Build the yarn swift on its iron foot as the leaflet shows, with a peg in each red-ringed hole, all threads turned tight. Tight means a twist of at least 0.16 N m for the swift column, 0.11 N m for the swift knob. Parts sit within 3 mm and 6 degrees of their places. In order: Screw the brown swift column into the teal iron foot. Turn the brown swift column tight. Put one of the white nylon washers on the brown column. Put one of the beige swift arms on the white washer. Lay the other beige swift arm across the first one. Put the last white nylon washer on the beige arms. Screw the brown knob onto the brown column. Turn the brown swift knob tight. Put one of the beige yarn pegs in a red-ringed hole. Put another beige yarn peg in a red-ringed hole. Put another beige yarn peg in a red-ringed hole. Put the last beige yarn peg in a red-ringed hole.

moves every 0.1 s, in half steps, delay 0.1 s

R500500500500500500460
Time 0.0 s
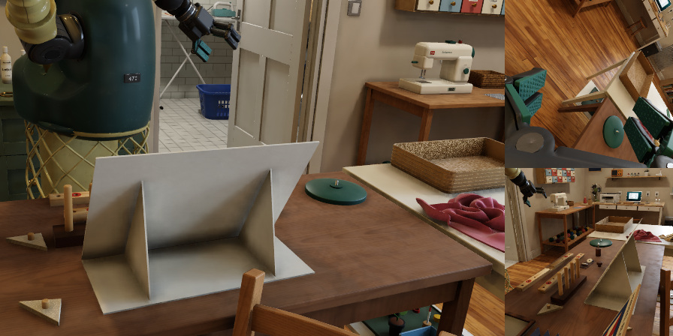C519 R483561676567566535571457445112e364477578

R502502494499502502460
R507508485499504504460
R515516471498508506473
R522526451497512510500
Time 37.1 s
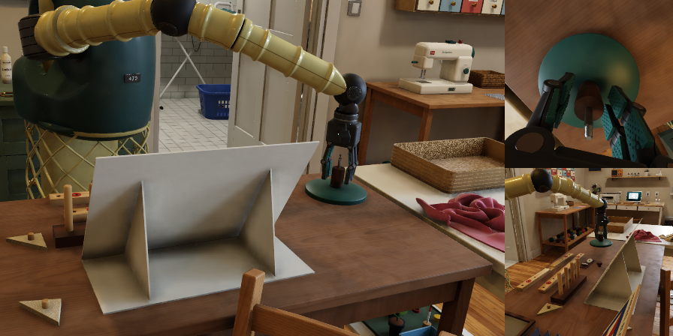C519 R568627611499600500409499541050e456528607

R497450500500498500500e495470504
R498442496500496500500e490468503
R495442491497494500496
R489452479493488502500
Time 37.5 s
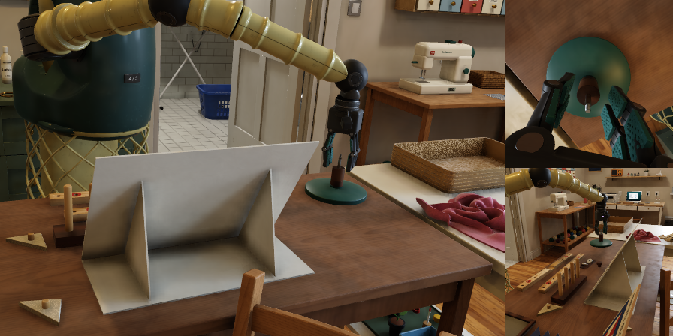C519 R568616610499600499408500539050e453521607

R482466468490480503500
R476480456486474502500
R472490451484470501500
R469492451484468501500
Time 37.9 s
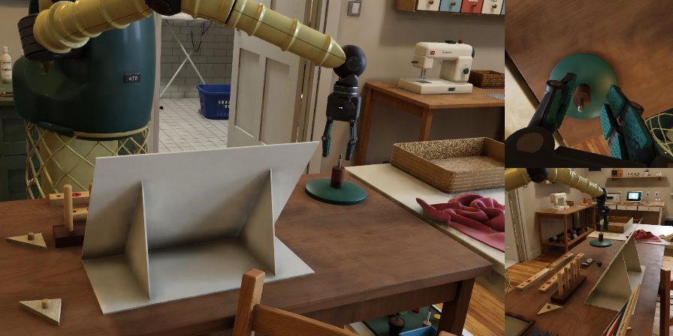C519 R564610602499600490403501523046e449515604

R468494450483470499500
R467496452484470498500
R464496455484470498500
R461498455482468497500
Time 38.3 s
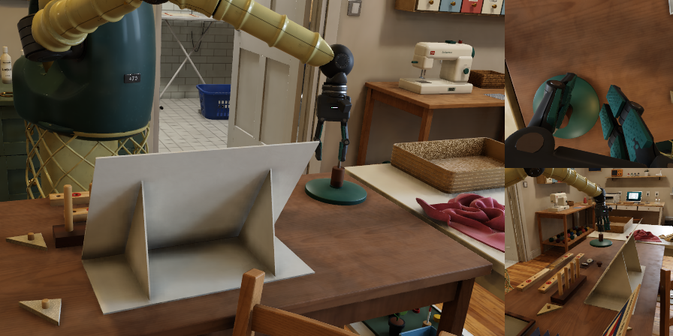C519 R556609591504598479400504499046e441508599

R460498457484468495500
R459500458485470493500
R458500460485470493500
R458502463486470492500
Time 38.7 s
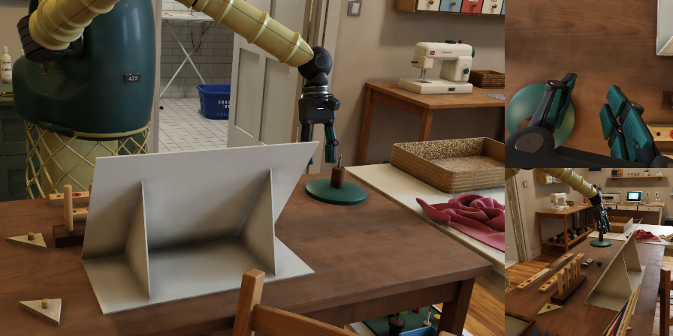C519 R548609581515594469404507474046e430501592

R457502464486470492500
R451506465486470492500
R452506468487470490500
R452510471489470489500
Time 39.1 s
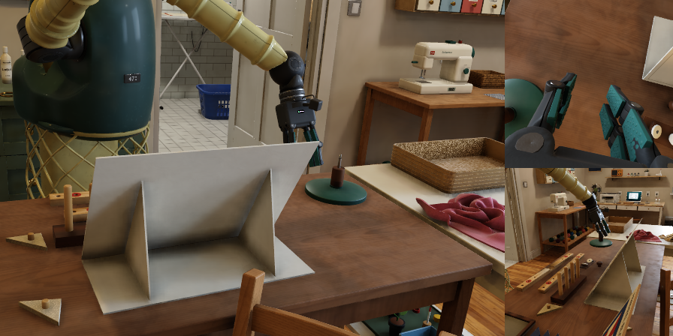C519 R539610574527589464412509454046e420496588

R451510472490472487500e441480475
R448512475490470487500
R449510478491470488500
R447512480491472488500
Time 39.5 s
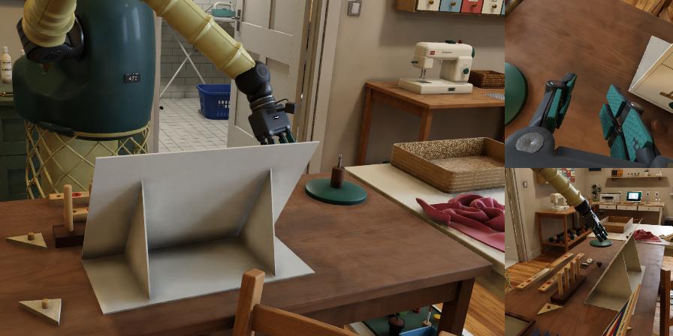C519 R527612567546582466428512432046e403492579

R449514481493470487500
R448516485494470485500
R447518487495472484500
R446518488495472484500
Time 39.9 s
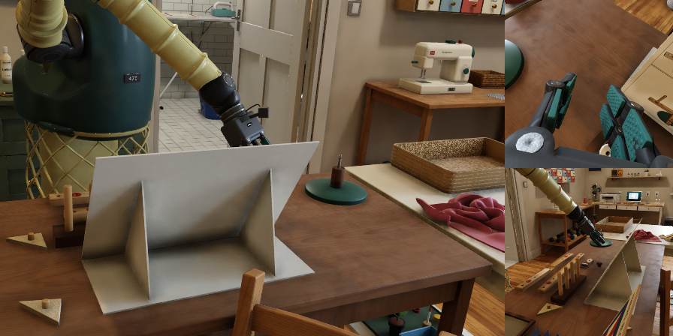C519 R515616564561575474447514417046e383500567

R447518490497470485500
R448518492498470483500
R446518494498472483500
R449520494498474486500
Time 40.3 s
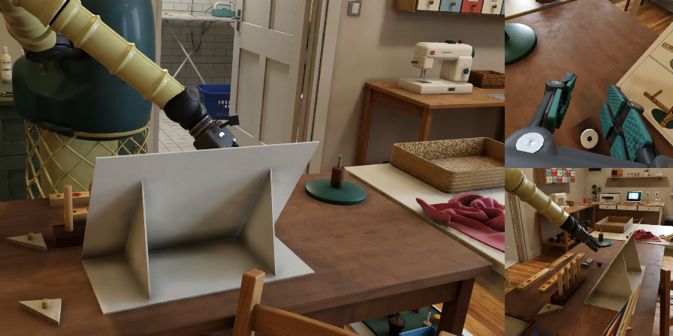C519 R503620562574566487468517407046e360515555

R458516498500476487500
R473512499500484490500
R483508499502490494500
R493502500
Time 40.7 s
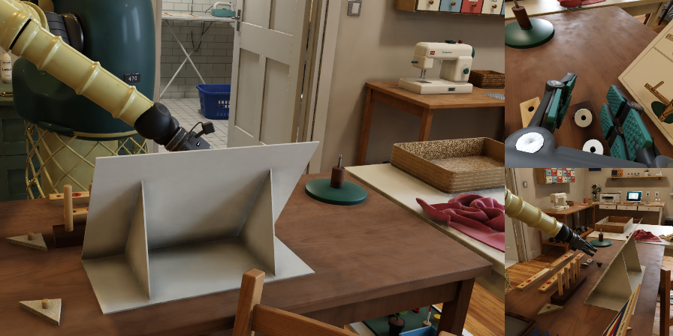C519 R495623561581559498484519403046e347524552

hold
hold
hold
R502506501
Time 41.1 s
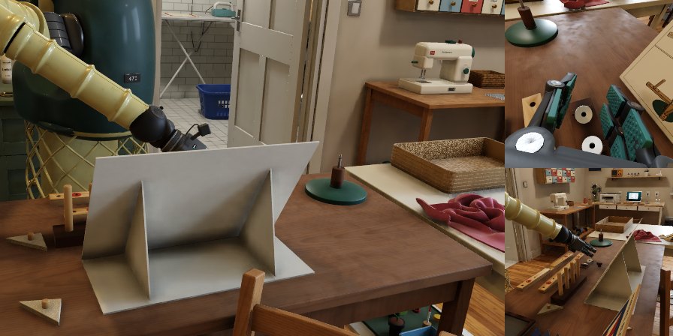C519 R494623561581559500485520403046e347524552

R503514502
R506524502
R506532502
R506534502498498499500
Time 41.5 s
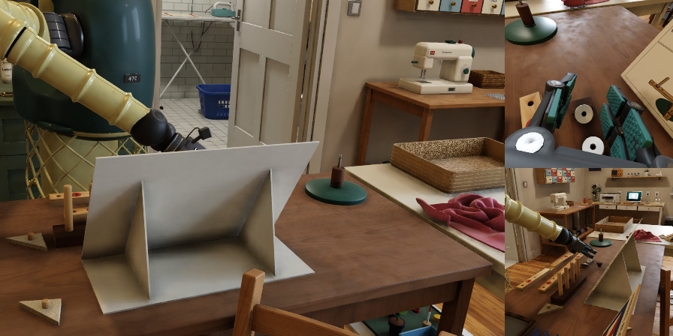C519 R495626561581559500485520403046e348527551

R506530502
R504520501
R503508500
R500504500
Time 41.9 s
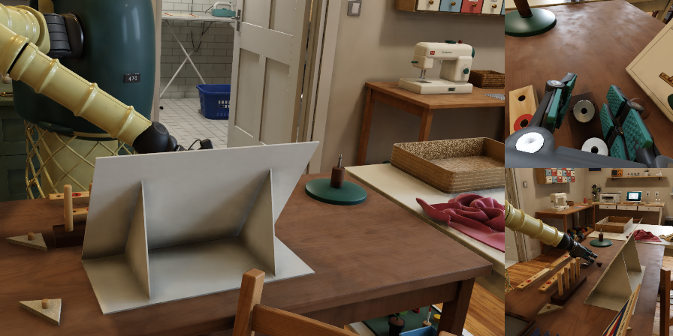C519 R496633561581559500486519403046e349535549

hold
hold
R502498501500500500460
R500498503500500500460
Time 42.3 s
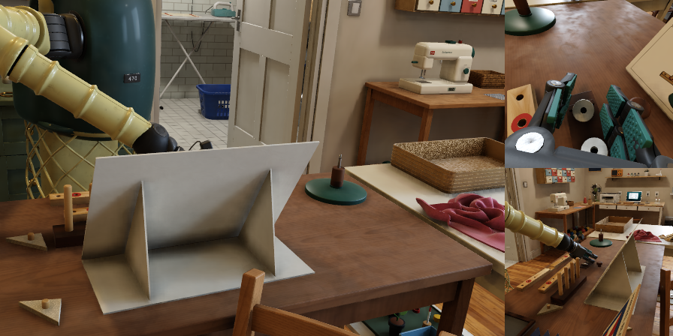C519 R496633561581558500486519403046e348535549

R500500503500500500460
R500500500500500500467
hold
hold
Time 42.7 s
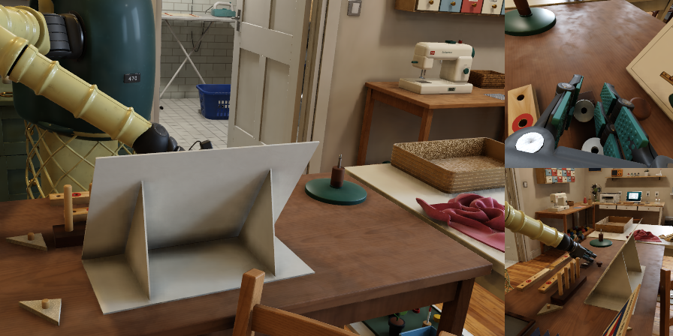C519 R496633561581558500486519403028e348535549

hold
R502492501
R502484501
R508472506500502503500
R519462515499504504500
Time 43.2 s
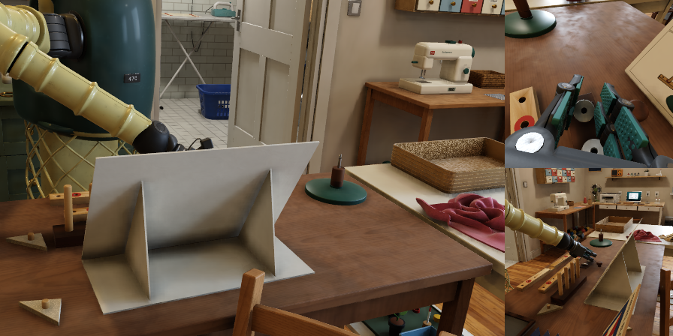C519 R497630562581559500486520403028e349531550

R536460525498506506500
R553462536495508509500
R567468544496512512500
R576470551495514514500e620416544
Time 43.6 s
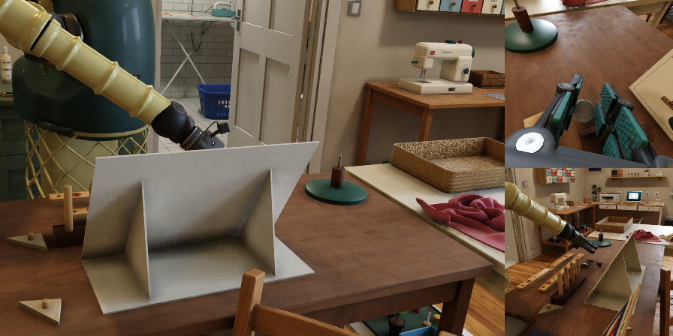C519 R506622567578563495480517403028e359522553

R580470554495514514500e632414559
R580470554496514515500e629412572
R578472553496514515500e628418583
R578472553496514515500e625420596
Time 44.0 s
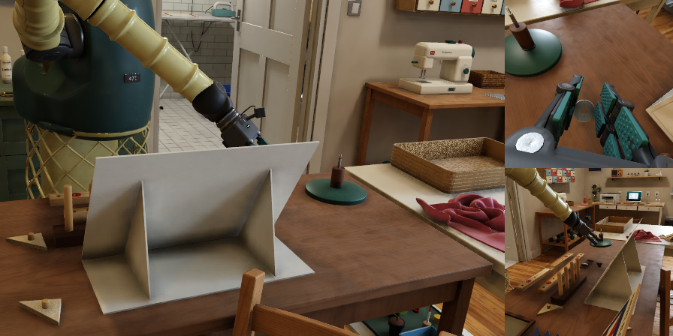C519 R523616579570570485469511406028e386504565

R577472551496514515500e621424608
R575472550496514515500e612432617
R575470550499514514500e604446618
R577470551499516514500e592468604
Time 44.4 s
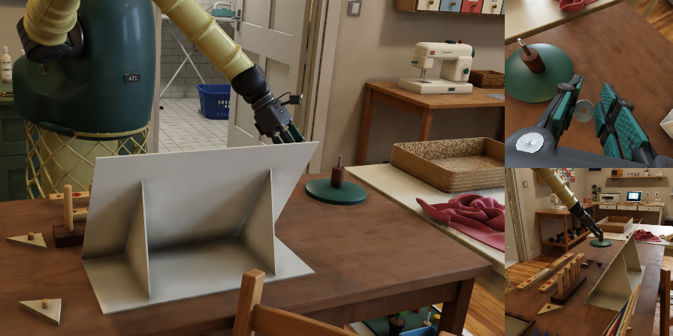C519 R542609591558578476457505410028e418485595

R570474547497514513500
R559478541499512512500
R542484527500508507500
R527490518500504503500
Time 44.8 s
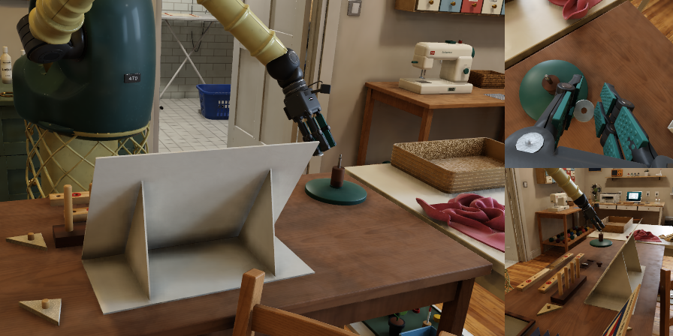C519 R555605600548582470448499414028e430486606

R513494510
R503498502500502500500
hold
hold
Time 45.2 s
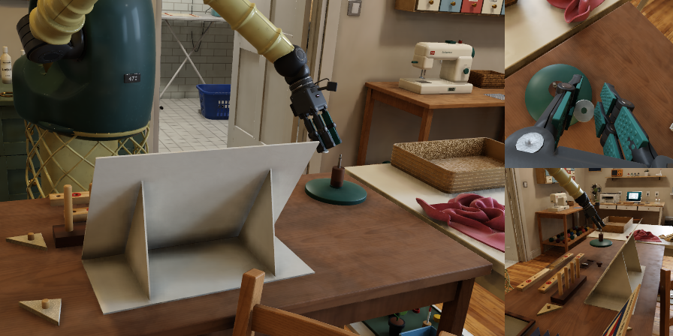C519 R557604601548582469447499415028e432486607

R503500502
R510500507
R519500512
R526502515502500501500
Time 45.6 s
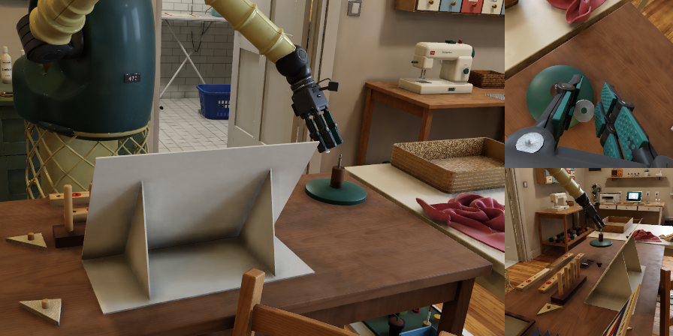C519 R558604602548582470447499415028e432487608

R533502520
R537502521
R536504522
R534506521
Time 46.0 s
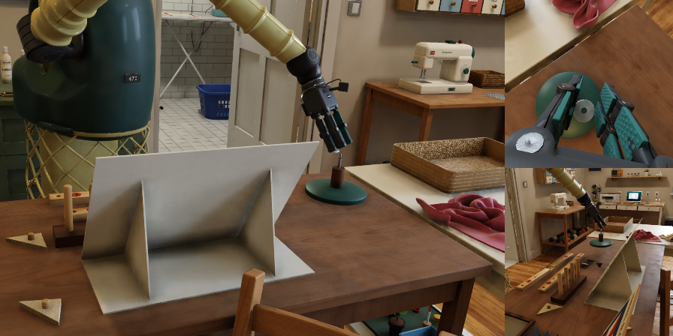C519 R567605607547583470447499415028e439492610

R525508514
R515514509
R508516503e511508509
R502518501e510506507
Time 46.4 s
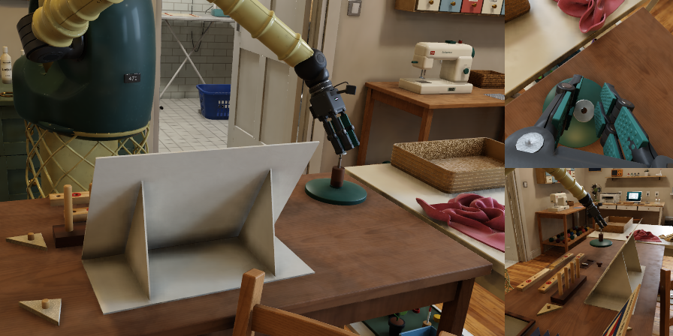C519 R571608609547583470447499415028e443495612

R500516503e508506503
R499514502e506506502
R500510500e504506501
R500506500e503504500
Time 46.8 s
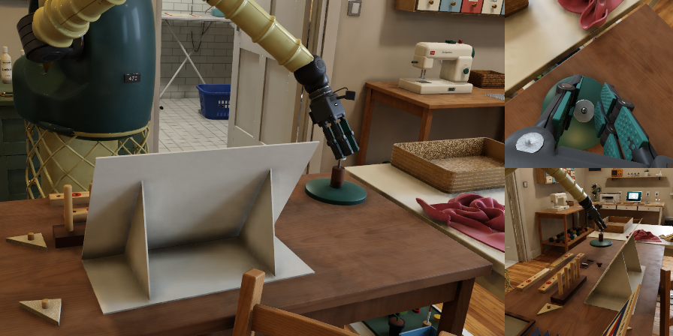C519 R571611609547583470447499415028e444497613

Re503502500
hold
hold
R500504500
R500508500
